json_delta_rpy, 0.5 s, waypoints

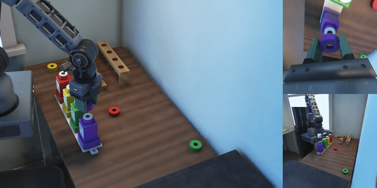R 369 -144 942, 0 0 -100, 71 71 0, 41. Base. Camera 313 -1093 1728, 19 76 -62, 98 -21 5

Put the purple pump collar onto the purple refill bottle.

{"arm": {"position": {"x": 1.5, "y": -2.6, "z": -9.7}, "rotation": {"roll": -0.1, "pitch": -0.1, "yaw": 0.0}, "grip": 0.39}, "base": {"forward": 0.2, "left": 0.0, "turn_left": 0.0}}
